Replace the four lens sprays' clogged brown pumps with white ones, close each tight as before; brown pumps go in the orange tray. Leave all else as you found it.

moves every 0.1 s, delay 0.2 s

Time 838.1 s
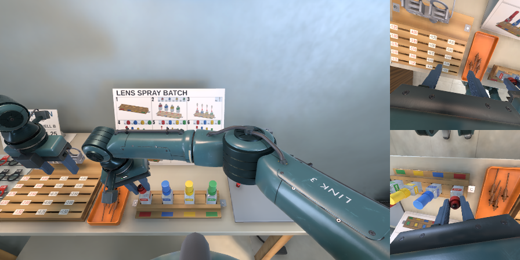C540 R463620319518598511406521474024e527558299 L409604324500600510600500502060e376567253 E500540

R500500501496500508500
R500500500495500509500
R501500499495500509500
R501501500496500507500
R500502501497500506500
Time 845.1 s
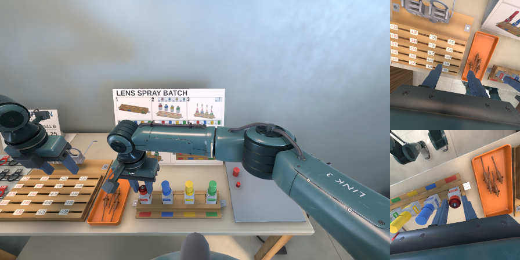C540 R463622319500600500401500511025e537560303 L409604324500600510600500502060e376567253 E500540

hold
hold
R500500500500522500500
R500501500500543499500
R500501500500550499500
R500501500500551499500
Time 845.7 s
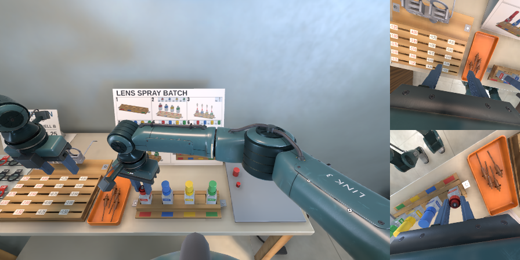C540 R463622319500600500410500543025e537561303 L409604324500600510600500502060e376567253 E500540

R500501500500551499500
R500501500500550499500e500503499
R500501500500551499500
R500501500500551499500
R500501500500551499500
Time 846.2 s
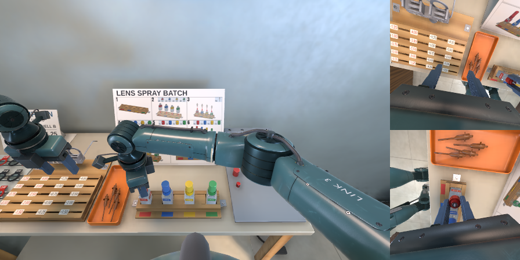C540 R463622319500600500485500599025e537564302 L409605324500600510600500502060e376567253 E500540

R500501500500551499500
R500501500500551499500e499505498
R500501500500552499500
R500501500499551499500
R500501500499550499500
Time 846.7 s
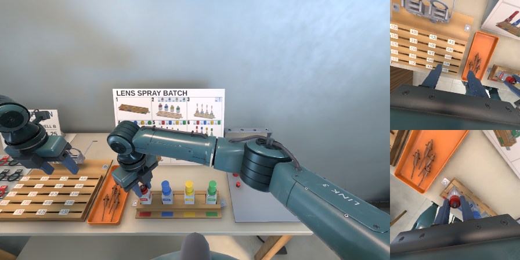C540 R463622319500600500574500567025e537568300 L409605324500600510600500502060e376567253 E500540

R500501500500551499500
R500502500500551499500e500506497
R500502500500551499500
R500502500500551499500
R500502500500551499500
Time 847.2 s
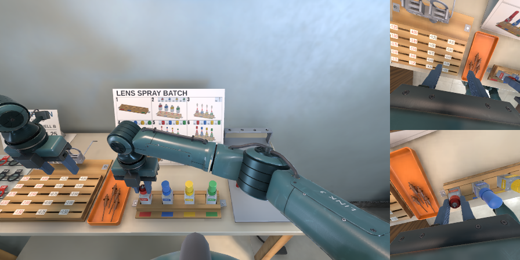C540 R463622319500600500597500477025e536572298 L409604324500600510600500502060e375567253 E500540

R501502500500551499500
R501502500500551500500
R501502500500549499500e498507496
R500502500500541499500
R500502500500529499510
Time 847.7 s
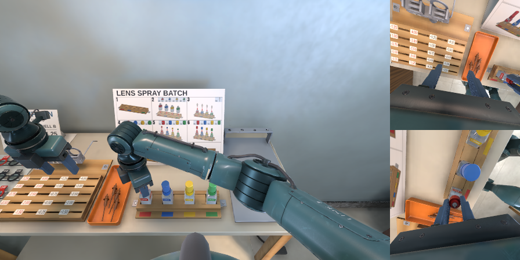C540 R463622319500600500536501407025e534577296 L409604324500600510600500502060e376567253 E500540

R501502500500515500508
hold
hold
R499499500499496500500
R499499500499478500500
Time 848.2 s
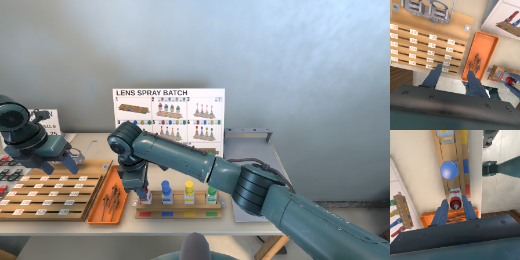C540 R463622319500600501510501400033e534578294 L409604324500600510600500502060e376567253 E500540

R500500500500459501500
R501500500500451501500
R500500500500449501500e504489507
R499500500500449501500
R500500500500450501500
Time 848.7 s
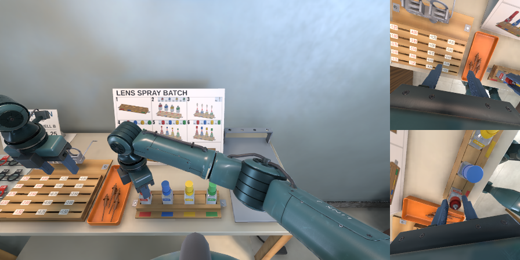C540 R463622319500600500573500432033e535575297 L409604324500600510600500502060e376566253 E500540

R501499500500449501500
R500499500500449501500
R499500500500449501500e501489505
R500500500500449501500
R500500501500449501500
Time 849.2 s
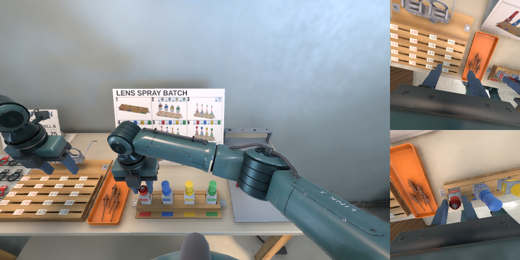C540 R463622319500600500595500532033e536570299 L409605324500600510600500502060e376567253 E500540

R500500500500450501500
R500500500500449501500
R500500500500448500500
R500500500500449500500e499491503
R500499500500449501500
